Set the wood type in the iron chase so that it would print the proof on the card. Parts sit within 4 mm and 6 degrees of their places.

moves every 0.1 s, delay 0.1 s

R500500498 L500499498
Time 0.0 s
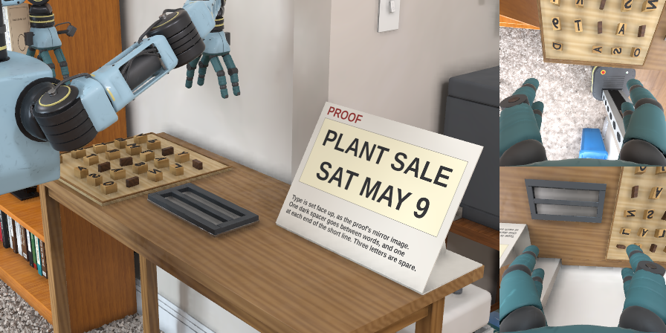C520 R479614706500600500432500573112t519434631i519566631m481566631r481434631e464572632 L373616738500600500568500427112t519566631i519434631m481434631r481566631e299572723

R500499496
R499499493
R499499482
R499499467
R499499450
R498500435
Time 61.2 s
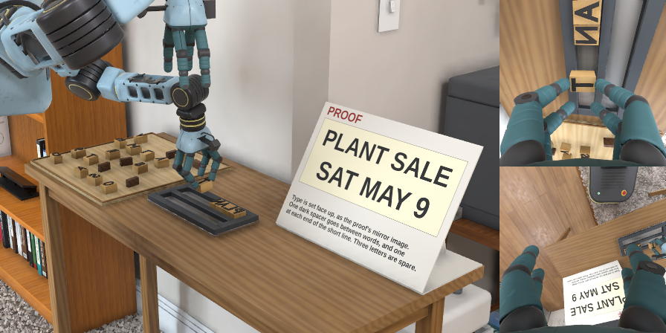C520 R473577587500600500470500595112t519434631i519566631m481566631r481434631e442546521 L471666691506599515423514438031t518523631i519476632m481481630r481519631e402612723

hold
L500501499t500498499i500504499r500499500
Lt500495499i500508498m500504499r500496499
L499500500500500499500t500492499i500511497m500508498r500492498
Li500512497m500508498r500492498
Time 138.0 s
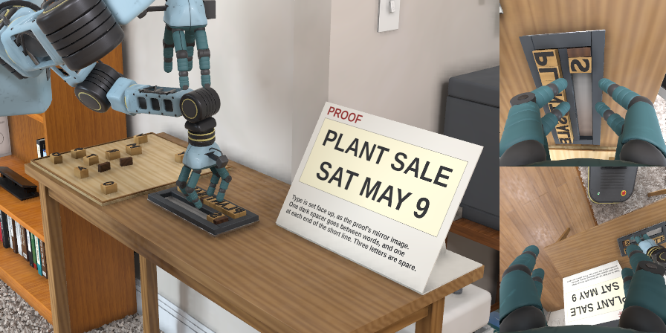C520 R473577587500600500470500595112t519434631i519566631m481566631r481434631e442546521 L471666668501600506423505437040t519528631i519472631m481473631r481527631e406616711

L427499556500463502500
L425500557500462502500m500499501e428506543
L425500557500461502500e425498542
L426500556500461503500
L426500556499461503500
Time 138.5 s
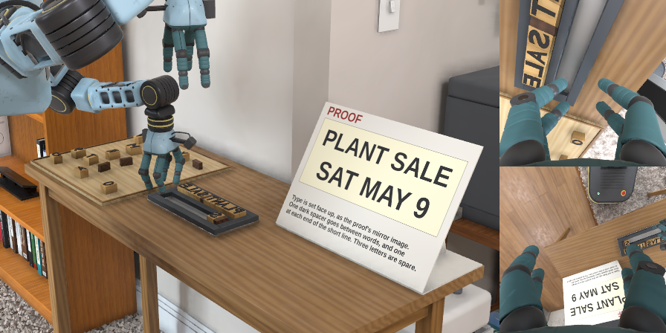C520 R473577587500600500470500595112t519434631i519566631m481566631r481434631e442546521 L446665686498600505457503410039t519528631i519472631m481473631r481528631e383620724

L427500556499461502500
L427500557500461502500
L427500557500461502500
L428500556500461502500
L431501554499462501500e426437507
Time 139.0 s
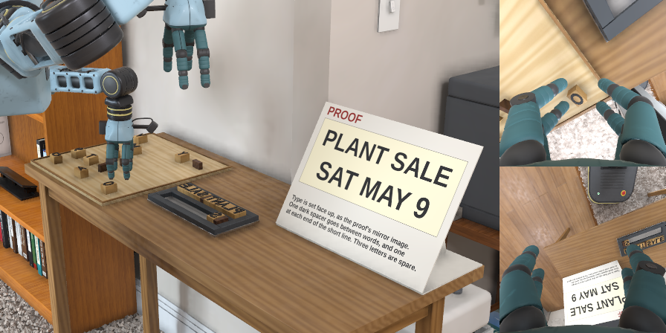C520 R473577587500600500470500595112t519434631i519566631m481566631r481434631e442546521 L415666710495600500514501401039t519528631i519472631m481472632r481528631e345602740

L434502553499463501500e425456479
L438506551500466501500e428482452
L442510548501469502500e439501437
L453511537502477502500e459509443
L467509525502484502500e476511458
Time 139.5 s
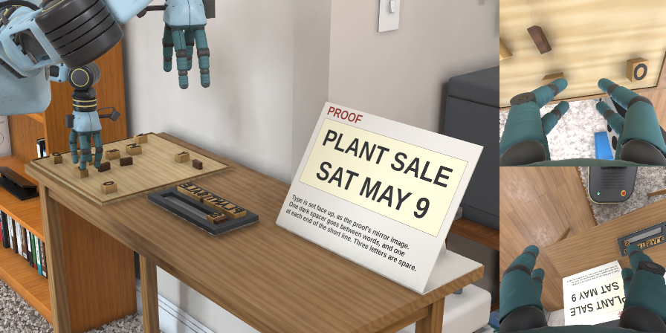C520 R473577587500600500470500595112t519434631i519566631m481566631r481434631e442546521 L394667727496600494554498416039t519528631i519472631m481472632r481528631e323592730

L482506513
hold
hold
hold
hold
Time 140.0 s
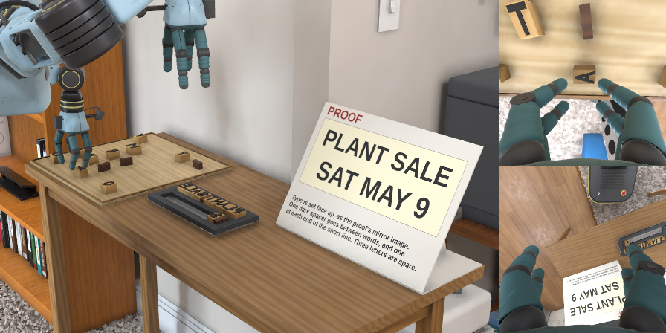C520 R473577587500600500470500595112t519434631i519566631m481566631r481434631e442546522 L386670733495600495565500424039t519528631i519472631m481472632r481528631e317595720

hold
L499500500
L500504499t500502500i500498500m500498500r500502500e501505496
L501510499e503512490
L502514498e504516487
L501514498
L501510499
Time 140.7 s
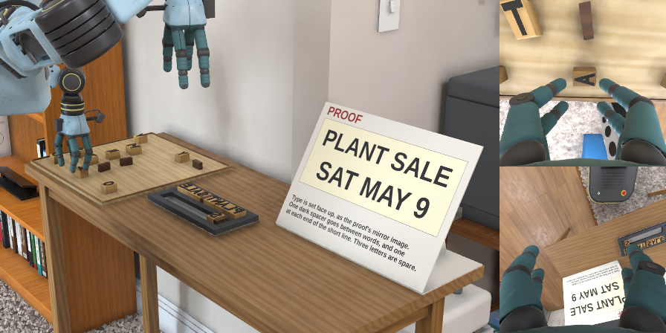C520 R473577587500600500470500595112t519434631i519566631m481566631r481434631e442546522 L386673733495600495565500424042t519529631i519470631m481471632r481529631e318599717

L500506499
hold
hold
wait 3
Lt500495500i500506500m500506500r500494500
L499500500
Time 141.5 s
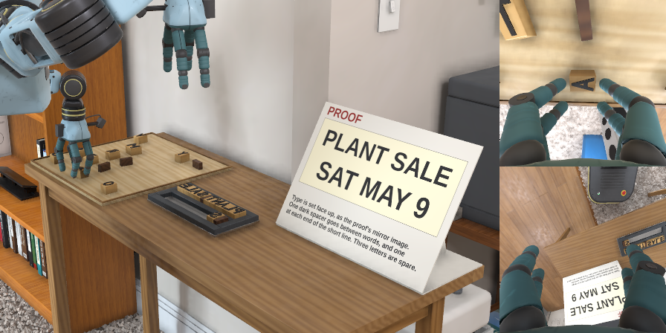C520 R473577587500600500470500595112t519434631i519566631m481566631r481434631e442546521 L387675733495600496565500424043t519529631i519470631m481471632r481529631e318600716

Lt500494500m500506500r500494500
Lt500498499i500503499m500504499r500497499
Lt500494499i500509498m500509498r500492498
Lt500491497i500514496m500513496r500487496
Li500514496m500512496r500487496
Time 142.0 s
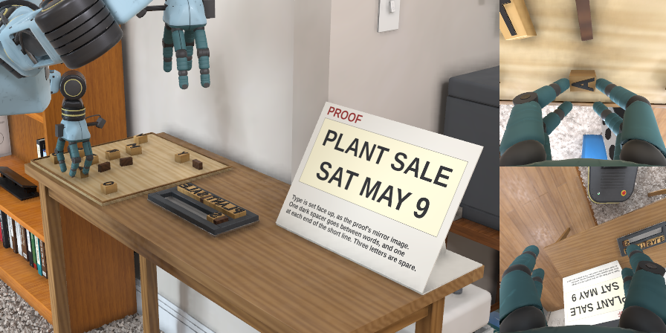C520 R473577587500600500470500595112t519434631i519566631m481566631r481434631e442546521 L387675733495600496565500424030t519523631i519477631m481480630r481520630e318600716

Lt500491497
L500496500t500493499i500511497m500501500r500499500
L500490500t500495500i500509498m500497502r500504502
L502480497500501500500t500496499i500507498m500495502r500506502
L507470493500504500500t500497499i500505499m500494502r500506502
